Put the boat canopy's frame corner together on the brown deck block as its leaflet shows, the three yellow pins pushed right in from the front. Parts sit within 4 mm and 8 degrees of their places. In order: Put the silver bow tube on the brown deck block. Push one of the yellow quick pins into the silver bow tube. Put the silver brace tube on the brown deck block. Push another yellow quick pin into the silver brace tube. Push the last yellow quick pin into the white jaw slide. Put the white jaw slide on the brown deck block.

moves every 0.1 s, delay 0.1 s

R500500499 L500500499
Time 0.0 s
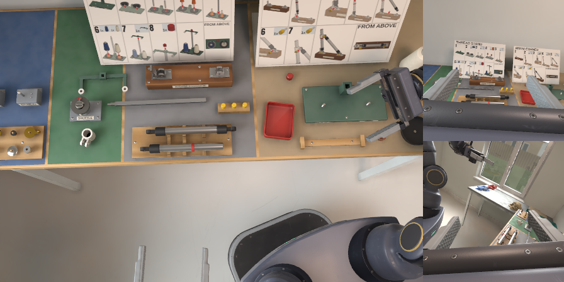C576 R584712316411507454456456579110e663667281 L485699246504507600600499496110e551659179

B501503499
B503510495
R499499499 B506520489
B509530484
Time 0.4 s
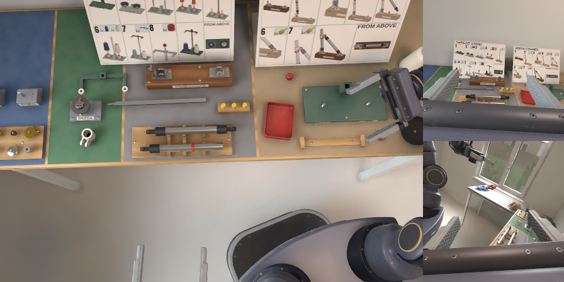C576 R584712316411507455457456579110e661667280 L483699247505507600600499495110e549659179

R497499499 B512539479
B514547475
B516554471
B519560468
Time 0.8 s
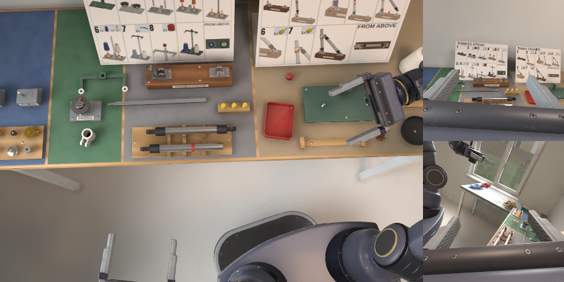C576 R572711314408507461462456582110e649667274 L467699252511507599599499489110e531659180

B521564465
B521566465
B522569463
B522568464
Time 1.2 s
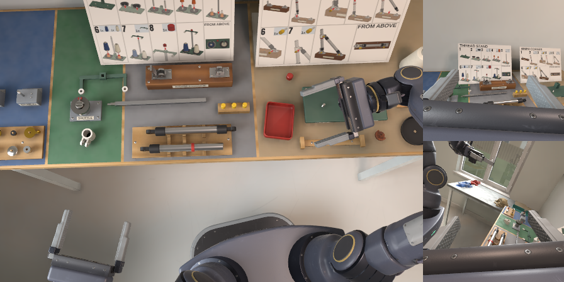C576 R554712314405507470471456585110e628667267 L444699263521507598598499479110e501659184

B521565465
B519561467
B518557469
B516550473
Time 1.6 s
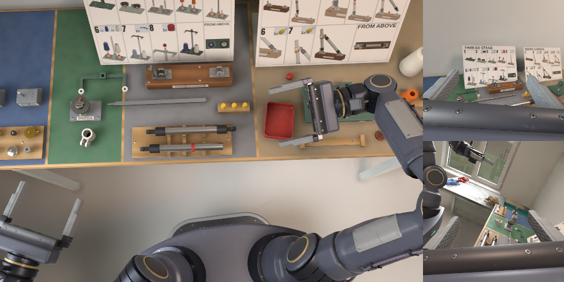C576 R536711315402507480479456588110e604667261 L421699276531507595595499469110e470659191

B513543477
B510534482
B508526486
B505515492
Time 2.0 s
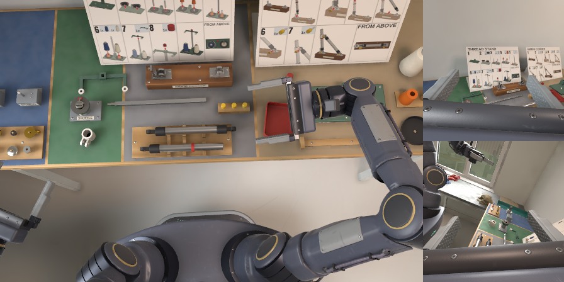C576 R524711317401507486485456589110e588667258 L407699285537507593593499463110e449659198

hold
hold
hold
hold
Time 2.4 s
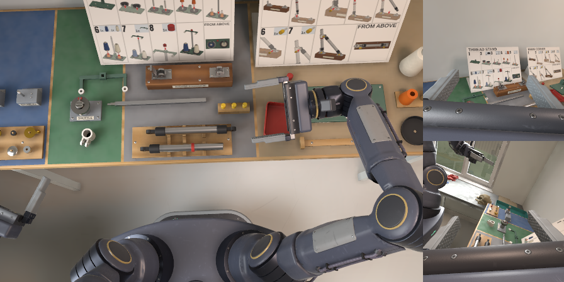C576 R524712317401507487485456589110e585667258 L406699286537507592593499463110e445659200

hold
L500503501499501503500
L501506503499501508460
L501511506498502515460
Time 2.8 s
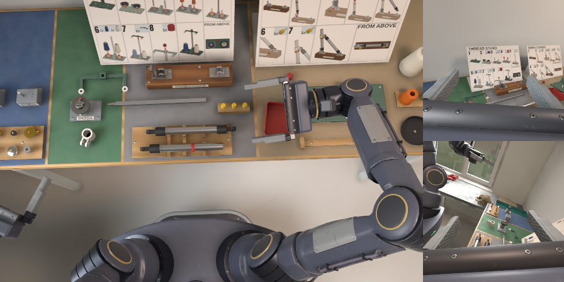C576 R523711317401507487485456589110e585667258 L406700287538509592592501462110e445659200

L501517509497504521460
L502522512495507527500
L502525514494508531460
L502526515494510533461
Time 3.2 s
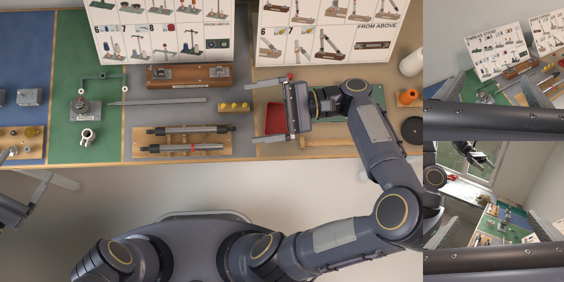C576 R523712317401507487485456589110e585667258 L407708291539526588585528455082e443658200

L501527515494512533500
L501527515494514531500
L502528515494516530500
L502527515494517529500
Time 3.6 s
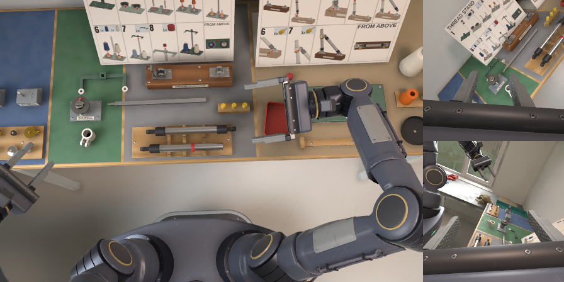C576 R523712317401507487485456589110e585667258 L407719298536551578554557438050e439658202

L502527514493519529500
L502527514492521527500
L501527514492522526500
L501526514492523524500
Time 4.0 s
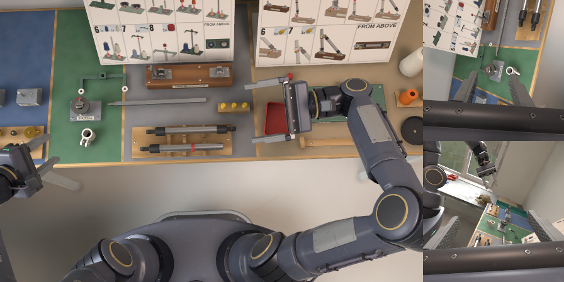C576 R523712317401507487485456589110e585667258 L408731304531572562509562422050e431656208

L502526515492524523500
L502526515491525521500
L502526514490527520500
L502526513490528518500
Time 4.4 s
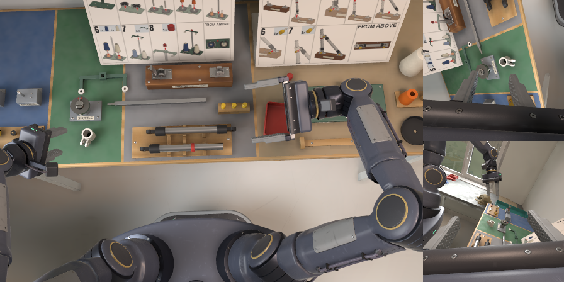C576 R523712318401507487485456589110e585667258 L409742311524588541462548421050e421655219

L502526514490528516500
L501526514489528514500
L502526514488529513500
L502526514487531511500
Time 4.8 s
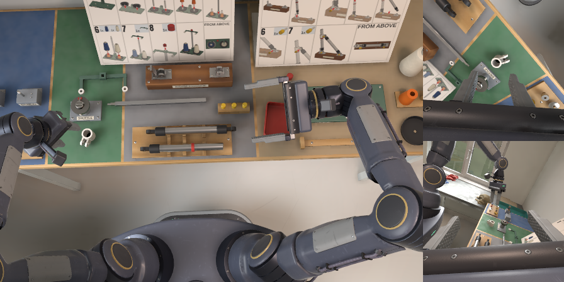C576 R523712318401507487485456589110e585667258 L410753317516597518424524439050e410658235

L502526513486531509500
L501526513486530508500
L502526514485530506500
L502524514485529504500
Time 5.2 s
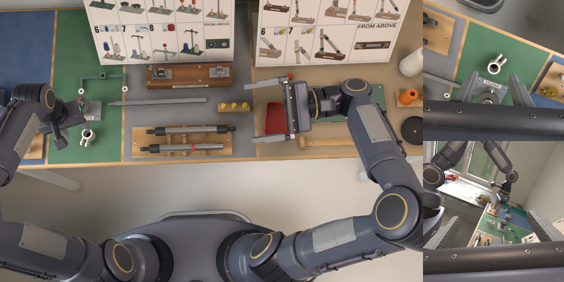C576 R523712318401507487485456589110e585667258 L410764323506600493403504476050e401665256

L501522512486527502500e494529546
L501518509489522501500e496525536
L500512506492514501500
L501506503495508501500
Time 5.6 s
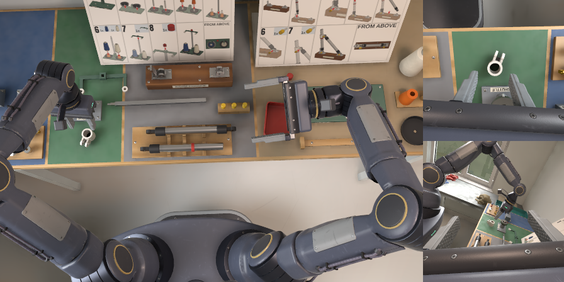C576 R523712318401507487485456589110e585667258 L411773328497596474401500511050e399676275

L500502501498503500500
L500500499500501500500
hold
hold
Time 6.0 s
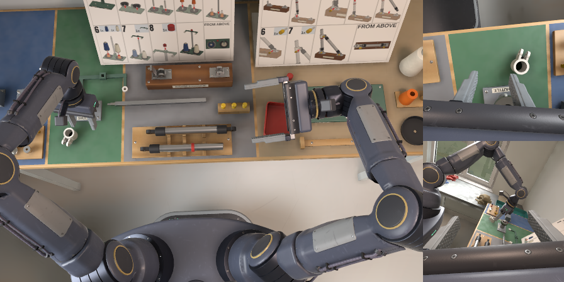C576 R523712317401507487485456589110e585667258 L411774329495596471401500516050e399679279

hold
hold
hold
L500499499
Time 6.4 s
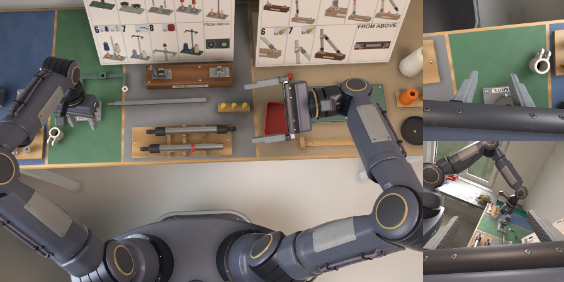C576 R523712318401507487485456589110e585667258 L411774329495596471401500516050e399679279

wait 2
L495499499
L488499499500501500500
L477499500500502500500
L467499501500503500500
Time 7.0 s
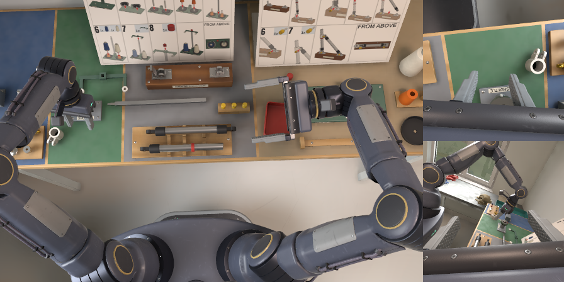C576 R523712318401507487485456589110e585667258 L408774329495596471401500517050e399679279

L460499501500503500500
L458500501500503500500
L464500501500503500500
L474500500500503500500
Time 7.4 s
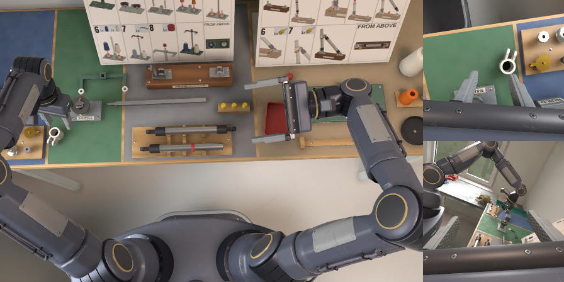C576 R523712318401507487485456589110e585667258 L391774330494596471402500521050e395681277

L486499500
L494499499
hold
hold
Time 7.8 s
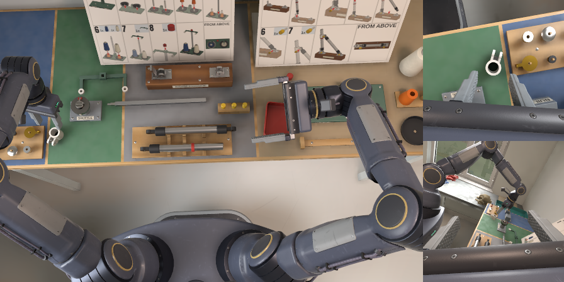C576 R523712318401507487485456589110e585667258 L386774330494595471403501523050e393682277

hold
L500505498
L500512497501500500500
L500522494
L499527493e493510504
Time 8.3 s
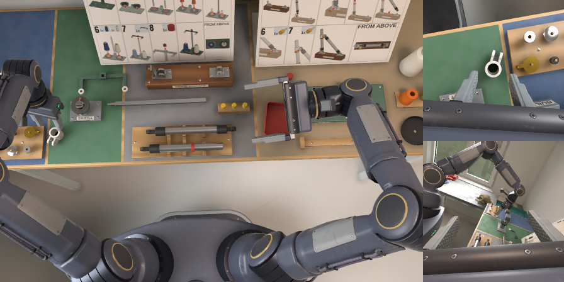C576 R523712318401507487485456589110e585667258 L386777329494596472403500523050e393683277

L499526494e493511505
L500522495e495510505
L500514497
L500508498
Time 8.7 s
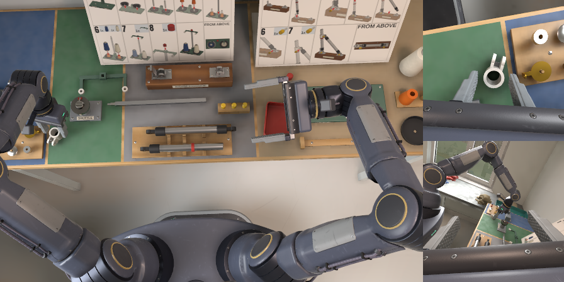C576 R523712318401507487485456589110e585667258 L386788327494596472403500523050e390687279

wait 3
L500499499500500500460
L500500499500500500460
L500500499500500500460
hold
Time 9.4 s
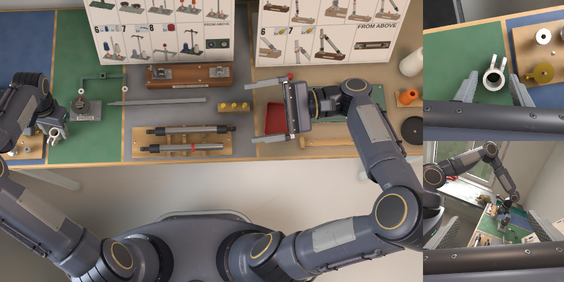C576 R523712318401507487485456589110e585667258 L386789327494596472403500523050e390688279

hold
L501499499500500500465
hold
hold
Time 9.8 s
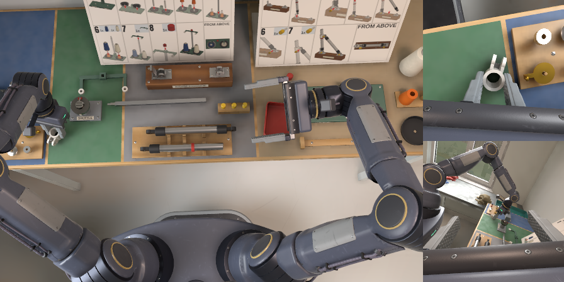C576 R523712318401507487485456589110e585667258 L386789327494596471403500523031e390688279

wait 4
R497504499499500498500 L500495499
R492510498498501496460 L500489500
R483519498497501494460 L501479501501498500500
R476527498496502491460 L504472502501495500500
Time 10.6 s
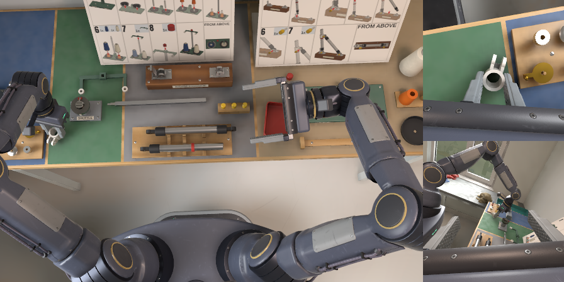C576 R522714317401509487485458589110e585667258 L386787327494596472403500523031e390687279

R469536498494503488500 L509465505502488500500
R466541497493504485460 L513463509503481499500
R464544497492504484460 L518461514504474499500
R464543497493505484471 L522463517504469498500
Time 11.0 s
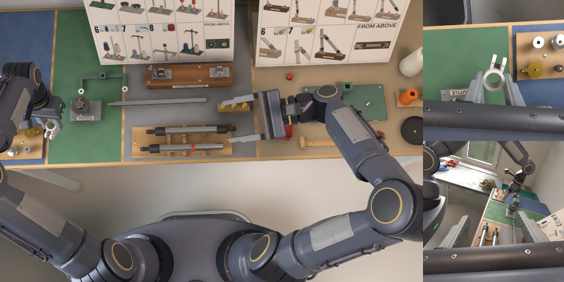C576 R510728317403524489482468593071e583668262 L389774329498597474400500507031e393681275

R464543498493505485500 L525463518504466498500
R465542498494506485500 L525463518503465497500
R466540498494506486500 L525464518502465496500
R466540497494506486500 L525463519500465495500e505496500
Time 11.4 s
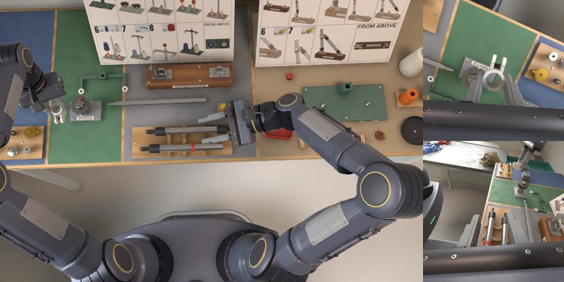C576 R494746316410543492483482597042e579670271 L398759337511598482408503461031e397676273

R467540497494506486500 L524464518499466494500
R468539498495507486500 L524464518498466494500
R469537498496507487500 L525464518497466494500
R471534498496506488500 L526462518496465493500
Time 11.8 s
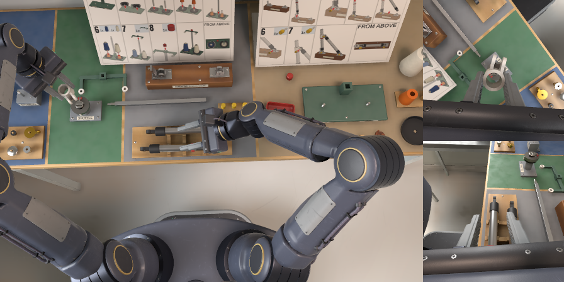C576 R480763316420560495489493599042e570673283 L408744345526596490439508422031e400674274

R477527498497505491500 L525463518494465491500
R484519498498504493500 L525463518493466490500
R492511498499503496500 L525465518493468491500
R497504499 L523466516493471491500
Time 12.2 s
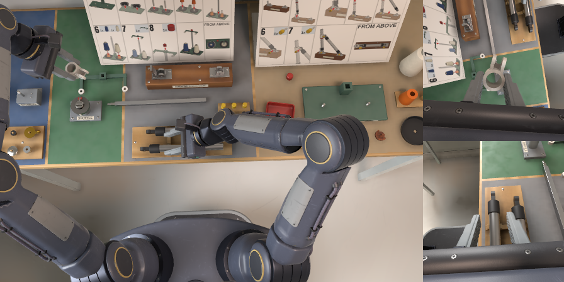C576 R470775315428570497496499600042e558675292 L419729353540592499484506401031e404673276

L518473513494477492500
L513482509495484494500
L508490505497490497500
L503495501
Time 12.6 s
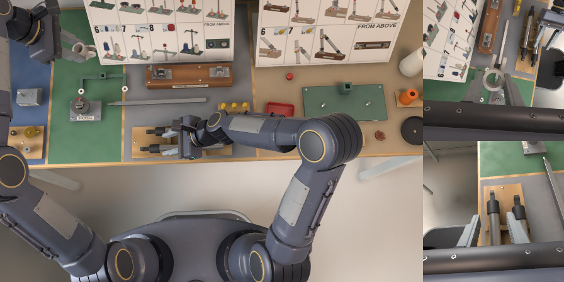C576 R469776315429571498497500600042e556675293 L426718359549587506518497402031e407673278

hold
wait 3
R500500499
L501500499
hold
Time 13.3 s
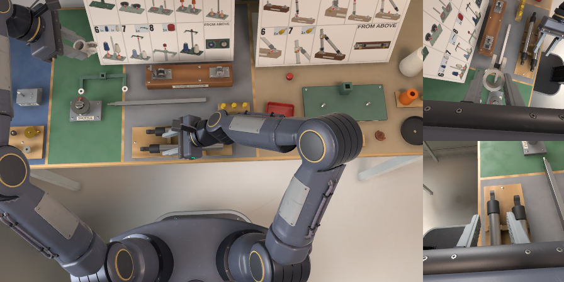C576 R469776315429571498497500600042e556675293 L427717360549587507522496402031e407673278

hold
hold
R496503499
R491508499
R484514498 L501499499
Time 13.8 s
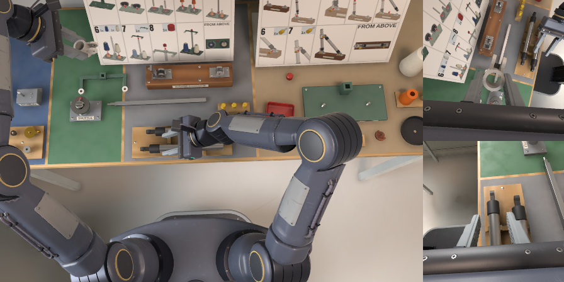C576 R469776315429571498497500600042e556676293 L427717360549587507521496402031e407673278

R481518498
R483519499
R487517499500501500500
R493512499
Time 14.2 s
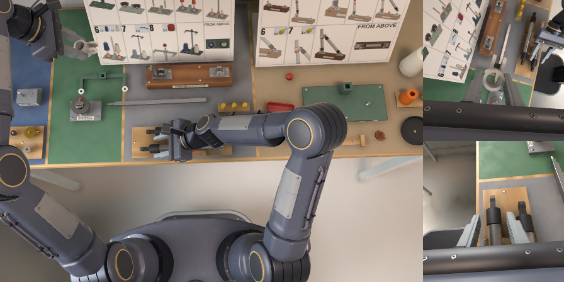C576 R461783315429571498497500600042e552683301 L427717360549587507521496402031e407673278

R496507499
R499502499
hold
hold
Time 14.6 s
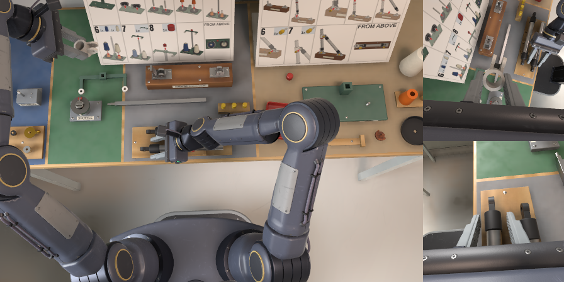C576 R459787315429571498498500600042e551687304 L427717360549587507521496402031e407673278

R501499499500500500460
R501499499500500500460
R501500499500500500460
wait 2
R500499499500500500472
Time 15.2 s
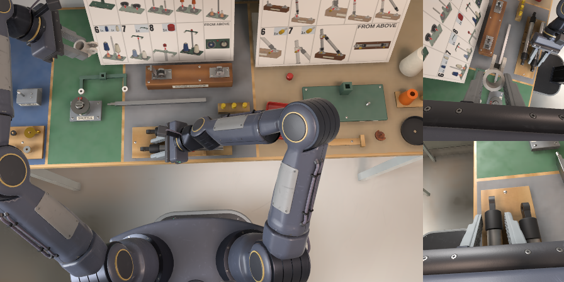C576 R459787315430571498498500600028e551687304 L427717360549587507521496402031e407673278

hold
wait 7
R502499499
hold
hold
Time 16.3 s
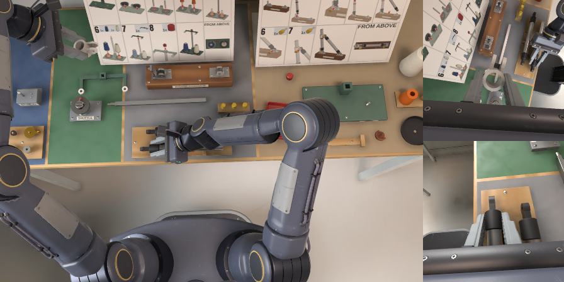C576 R459787315429571498498500600026e551687304 L427717360549587507521496402031e407673278

hold
R501494498
R501488498
R501481499
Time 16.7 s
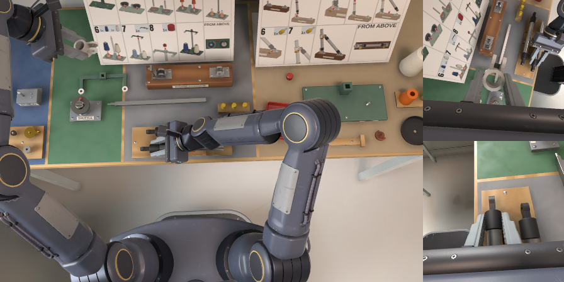C576 R459786314429571498498500600026e551686304 L427717360549587507521496402031e407673278

R501475500501498500500
R501473506507492499500
R502476512514486499500
R502483517520480499500
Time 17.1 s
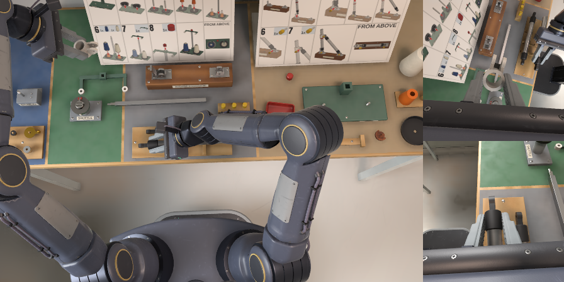C576 R459776316430571498490494599026e549678296 L427717360549587507521496402031e407673278

R503489519523477499500
R503493520524475498500
R503494521524475498500
R503493522525474498500
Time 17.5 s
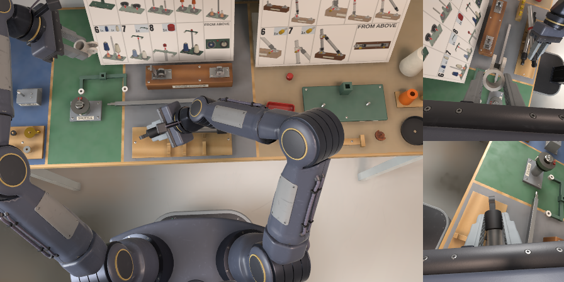C576 R460772324432573498458464584026e549675294 L427717360549587507521496402031e407673278

R503493521525474499500
R503492521525473499500
R503493521524473498500
R503493521523474498500
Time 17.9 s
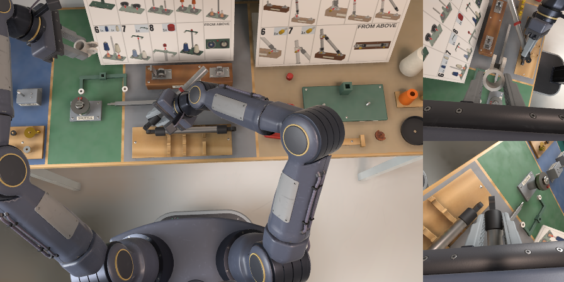C576 R461770333434575498432442545026e550678296 L427717360549587507521496402031e407673278

R503493521523474499500
R504493521523473499500
R503493521524472498500
R503492521523473498500
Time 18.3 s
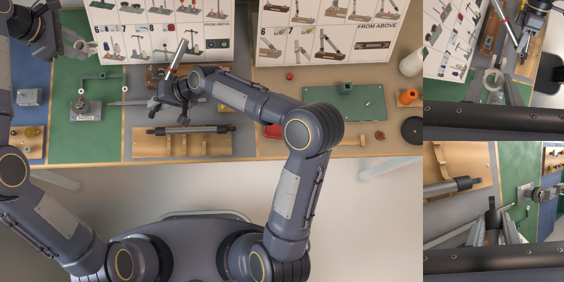C576 R462767343437577498423437495026e551681300 L427717360549587507521496402031e407673278

R503492521523473499500
R503493521522472499500
R503493520522473499500
R503493521522472499500e502517511
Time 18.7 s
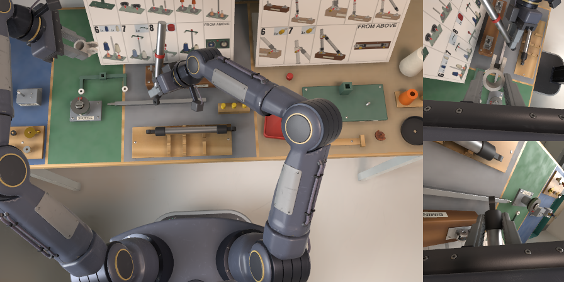C576 R463765352439579498434448447026e552686303 L427717360549587507521496402031e407673278

R503493521522472498500e501518512
R503493521522472498500e498518512
R503492520521472499500e496516511
R503493520521472499500
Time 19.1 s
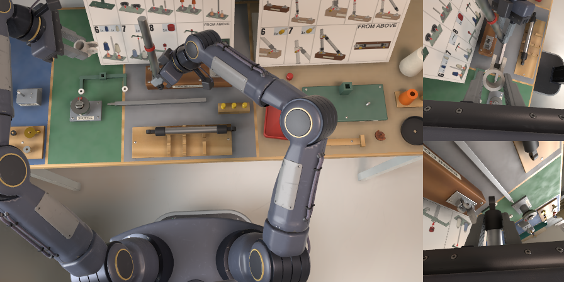C576 R464762361442581499462471412026e552692308 L427717360549587507521496402031e407673278

R502495519519473499500
R500500517516478499500
R498504513512483499500
R497506508507490500500
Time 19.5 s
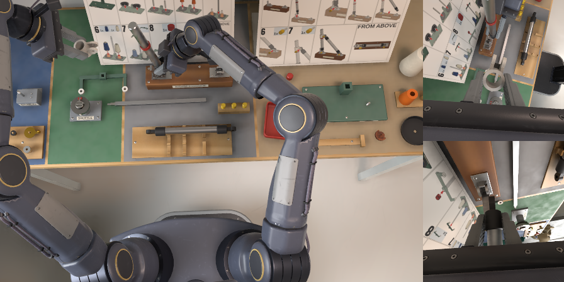C576 R465762369444583499496495400026e550699311 L427717360549587507521496402031e407673278

R497507505503496500500
R498506502501499500500
R499502500
hold
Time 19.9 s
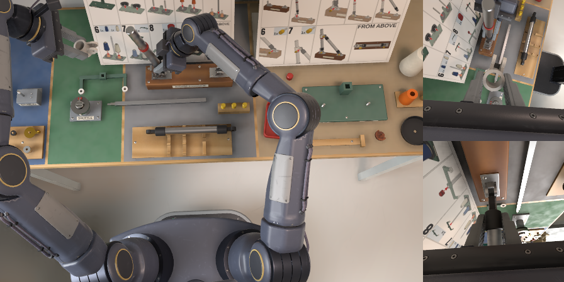C576 R463764371444583499502500400026e547702313 L427717360549587507521496402031e407673278

hold
R499501498500499501500
R498503498
R498505499
R500504499
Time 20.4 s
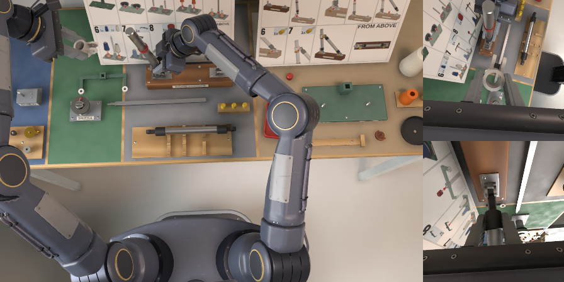C576 R462765371444583498503500400026e547703314 L427717360549587507521496402031e407673278

R501502499500500500500
R501501499
R501501500
R501501501
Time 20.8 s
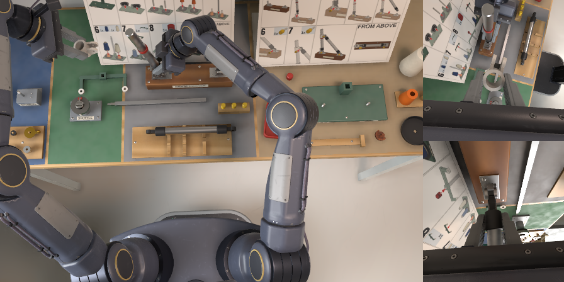C576 R462767371444583498503500400026e546704314 L427717360549587507521496402031e407673278

R501502502
hold
R500502500
R500505499501500500500
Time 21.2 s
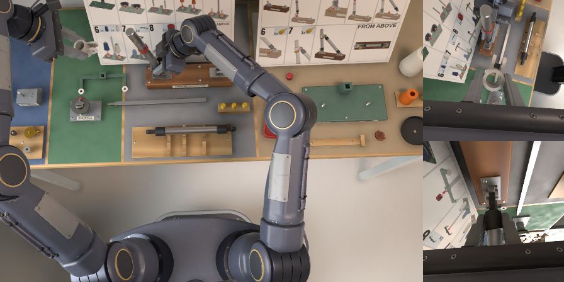C576 R462768371444583497503499400026e546705315 L427717360549587507521496402031e407673278

R500507498501500499500
R501507498500500498500
R501504498
R500503499500500499500
